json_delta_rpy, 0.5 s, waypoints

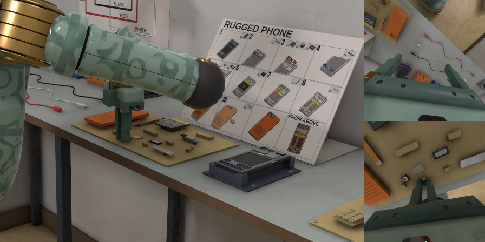R 423 -89 14, 1 0 -100, -20 -98 0, 12. L 485 241 307, 0 -1 -100, -40 92 -1, 110. Camera -375 -1072 429, 68 68 -29, 71 -70 4

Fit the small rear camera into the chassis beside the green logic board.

{"right": {"position": {"x": 15.2, "y": -30.0, "z": 45.6}, "rotation": {"roll": -0.4, "pitch": 0.6, "yaw": -11.1}, "grip": 0.09}, "left": {"position": {"x": 0.1, "y": -0.1, "z": 0.0}}}
